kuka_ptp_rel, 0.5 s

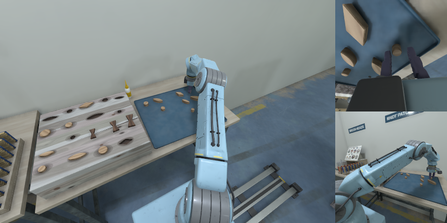R joints 37 63 18 51 -40 81 -90, 657 -346 31, 1 0 -100, 71 -71 0, 33. Torso joints 399. Base. Camera 13 148 629, 63 -32 -71, -45 -89 0

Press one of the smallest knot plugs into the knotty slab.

PTP_REL {A1 -0.36, A2 0.55, A3 -0.41, A4 -1.36, A5 -0.47, A6 0.93, A7 -0.50}
GRIP(0.0)
